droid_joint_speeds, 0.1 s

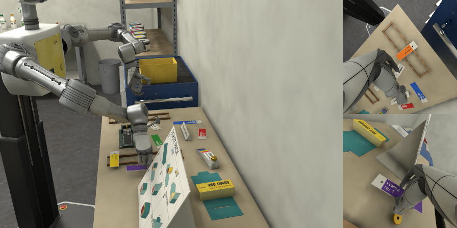R joints 72 39 -103 101 53 -91 154, 625 -205 41, -1 -2 -100, 41 -91 2, 19, tips 16 26 122, 17 75 124, 7 48 74, -11 44 66. L joints 35 80 -42 130 -113 75 77, 471 328 190, 78 17 -60, 54 30 78, 28, tips 15 -20 122, 16 -81 124, 7 -47 80, -11 -43 71. Torso joints 843. Base. Camera 1030 -1452 856, -21 89 -40, 98 22 -2

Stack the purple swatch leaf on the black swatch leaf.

[0.18, -0.03, -0.07, 0.57, -0.27, -0.09, -0.17, 0.96, 0.005, 0.011, -0.001, 0.000, -0.010, -0.003, -0.002, 0.000, -0.014, 0.000, 0.000, 0.000, 0.00, 0.00, 0.00, -0.01, 0.00, 0.00, 0.00, 0.73, 0.000, 0.000, 0.000, 0.000, 0.000, 0.000, 0.000, 0.000, 0.000, 0.000, 0.000, 0.000, 0.001, 0.000, 0.000, 0.00]
